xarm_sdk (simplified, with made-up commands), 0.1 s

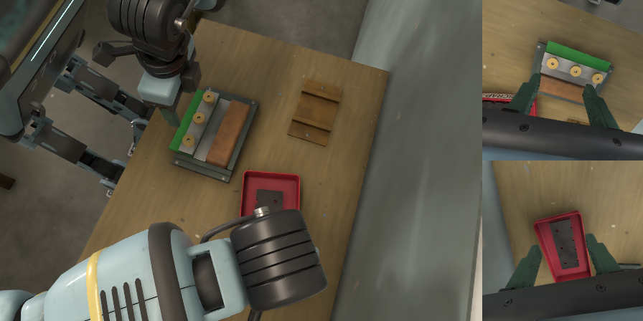R 622 -252 159, 0 0 -100, -97 -24 0, 63. L 397 -40 158, -1 0 -100, -9 100 0, 60. Base. Camera 597 -279 663, -12 32 -94, 94 33 0
right.set_servo_cartesian([621.6, -252.5, 159.2, -179.7, 0.0, -76.2])
right.set_gripper_position(484)
left.set_servo_cartesian([397.4, -40.5, 158.4, -179.8, -0.3, -174.8])
left.set_gripper_position(467)
base.move(0.0, 0.0, 0.0)

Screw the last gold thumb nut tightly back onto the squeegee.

finish()
